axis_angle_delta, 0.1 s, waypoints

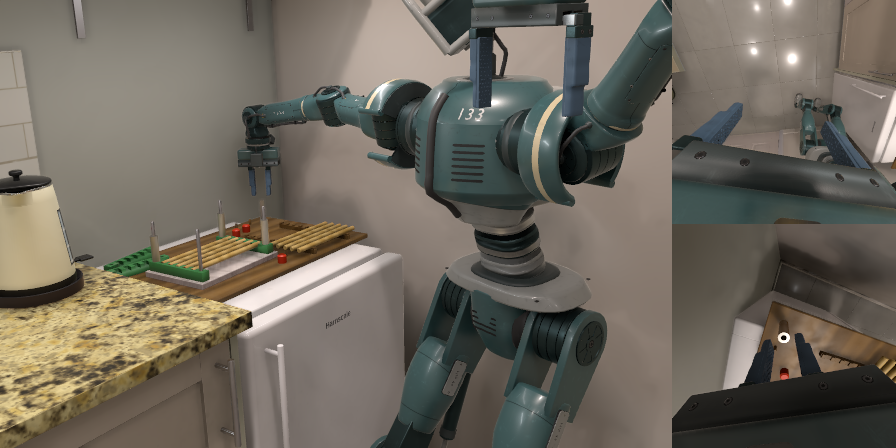R 65 -822 96, 0 0 -100, -79 61 0, 31. L 389 412 454, 0 0 -100, 0 -100 0, 110. Base. Camera 960 920 535, -53 -81 -27, -83 56 -4

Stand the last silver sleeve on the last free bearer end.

right position: 0.0 0.0 -1.3; rotation: -0.94 -0.32 -0.11 0.2
left position: 0.0 0.0 0.0
base: 0.0 0.0 0.0
